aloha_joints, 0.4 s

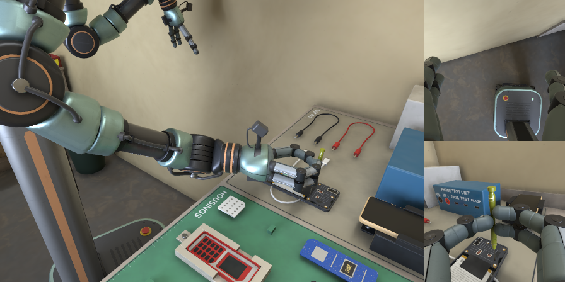R joints -38 16 96 77 53 41, 327 -484 90, 74 -68 0, -68 -74 1, 0, tips 0 -10 130, 12 6 131, -12 7 131. L joints -4 2 129 1 -103 91, 439 242 161, 37 0 -93, 0 -100 0, 126, tips 0 75 145, 12 -74 147, -12 -74 147. Torso joints 794. Base. Camera -73 -733 398, 47 72 -51, 84 -54 0
[-0.072, 0.027, 2.257, 0.021, -1.803, 1.587, 1.00, 0.000, 0.075, 0.145, 0.012, -0.074, 0.147, -0.012, -0.074, 0.147, -0.667, 0.281, 1.679, 1.337, 0.925, 0.716, 0.00, 0.000, -0.010, 0.130, 0.012, 0.006, 0.131, -0.012, 0.007, 0.131, 0.794, 0.000, 0.000, 0.000]

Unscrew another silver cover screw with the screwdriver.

[-0.074, 0.026, 2.259, 0.020, -1.803, 1.586, 1.00, 0.000, 0.075, 0.145, 0.012, -0.074, 0.147, -0.012, -0.074, 0.147, -0.470, 0.098, 1.620, 1.499, 1.189, 0.430, 0.00, 0.000, 0.006, 0.121, 0.012, -0.012, 0.116, -0.012, -0.013, 0.113, 0.794, 0.000, 0.000, 0.000]
